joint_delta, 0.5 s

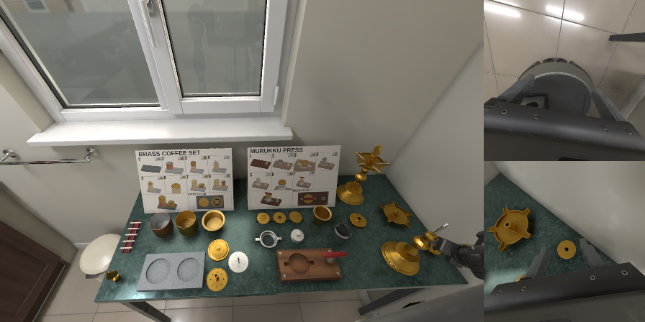R joints 27 77 -110 61 18 -15 -40, 275 -839 867, 44 -48 -75, -74 -68 0, 58. L joints -17 10 -27 25 1 0 -73, 15 312 523, 11 -2 -99, 97 -21 11, 110. Torso joints 923. Base. Camera 131 -18 1623, 71 -16 -69, -22 -98 0

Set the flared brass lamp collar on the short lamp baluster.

R472407466350515537576500 L502499500495500503500500 B500500500
